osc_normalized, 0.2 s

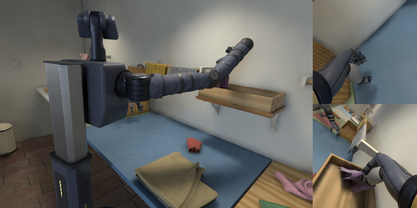R 626 -412 457, 14 12 -98, 44 88 17, 0, tips 14 31 124, 18 45 124, 5 46 125, -13 47 121, -27 49 109. L 552 164 110, 15 -7 -99, -88 43 -17, 49, tips 15 -15 124, 21 -79 125, 4 -79 125, -12 -80 121, -28 -82 109. Base. Camera -486 -649 556, 82 50 -27, 53 -84 5

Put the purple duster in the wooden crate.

[-0.056, -0.134, -0.040, 0.010, -0.031, 0.002, 1.00, 0.000, 0.000, 0.000, 0.000, 0.000, 0.000, 0.000, 0.000, 0.000, 0.000, 0.000, 0.000, 0.000, 0.000, 0.000, 0.000, 0.000, 0.000, 0.000, 0.000, 0.000, -0.04, 0.000, 0.000, 0.000, 0.000, 0.000, 0.000, 0.000, 0.000, 0.000, 0.000, 0.000, 0.000, 0.000, 0.000, 0.000, 0.000, 0.000, 0.000]
